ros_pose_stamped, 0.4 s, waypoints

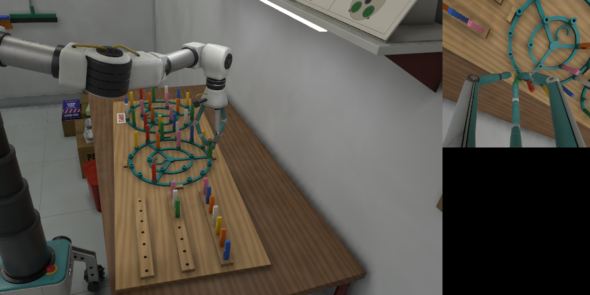R 695 -102 113, -2 -3 -100, -4 100 -3, 16, tips 0 -20 200, 11 5 199, -10 4 199. Base. Camera 436 -1111 769, 24 81 -54, 97 -24 7
pose: {position: {x: 0.6947, y: -0.1025, z: 0.1125}, orientation: {x: 0.019, y: -1.000, z: 0.014, w: 0.010}}
gripper: {position: 0.0157}
thumb: {thumb_x: 0.0000, thumb_y: -0.0201, thumb_z: 0.1995}
index: {index_x: 0.0109, index_y: 0.0046, index_z: 0.1989}
middle: {middle_x: -0.0102, middle_y: 0.0040, middle_z: 0.1986}
base: {forward: 0.0000, left: 0.0000, turn_left: 0.000}

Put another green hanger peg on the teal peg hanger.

pose: {position: {x: 0.6947, y: -0.1025, z: 0.0865}, orientation: {x: 0.019, y: -1.000, z: 0.015, w: 0.008}}
gripper: {position: 0.0011}
thumb: {thumb_x: 0.0000, thumb_y: -0.0200, thumb_z: 0.1995}
index: {index_x: 0.0036, index_y: 0.0031, index_z: 0.1967}
middle: {middle_x: -0.0032, middle_y: 0.0036, middle_z: 0.1968}
base: {forward: 0.0001, left: 0.0004, turn_left: 0.000}
